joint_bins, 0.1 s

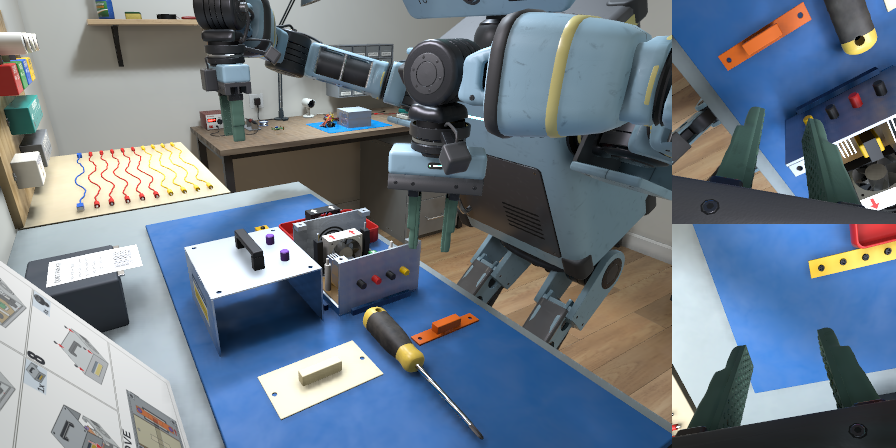R joints 138 38 -87 87 -76 105 -129, 548 -221 200, 0 0 -100, -1 100 0, 50. L joints 141 49 -97 123 -74 89 -60, 418 196 118, 0 0 -100, 73 -68 1, 30. Torso joints 357. Base. Camera 768 583 365, -44 -80 -40, -88 48 -1

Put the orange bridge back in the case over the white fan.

127 128 128 128 128 127 128 115 124 136 128 132 124 127 92 69 129 128 128 128
